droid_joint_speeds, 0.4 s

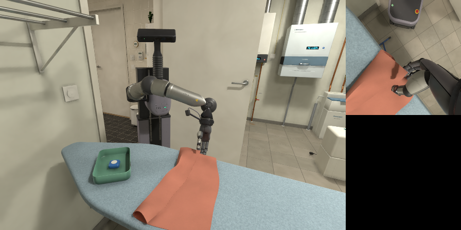R joints 113 -4 57 63 -74 -76 -78, 580 32 898, 64 -55 -53, -40 35 -85, 36, tips 12 15 105, 17 63 105, 3 63 105, -10 63 102. Torso joints 679. Camera 1124 -288 1279, -88 33 -33, 34 94 1

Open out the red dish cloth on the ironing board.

[0.02, 0.02, 0.00, 0.05, 0.00, 0.01, 0.02, 0.56, 0.000, 0.000, 0.000, 0.000, 0.000, 0.000, 0.000, 0.000, 0.000, 0.000, 0.000, 0.000, 0.000]
